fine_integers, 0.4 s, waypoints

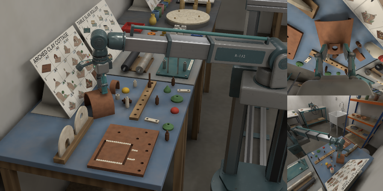R 327 -716 109, 0 0 -100, -76 -65 0, 47. Base. Camera 1691 -149 942, -83 -23 -51, -27 96 0
32681,-71556,10933,28497,-13146,-33,4697,0,0,0

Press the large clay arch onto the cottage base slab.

32687,-71561,10941,28531,-13162,-1,781,0,0,0
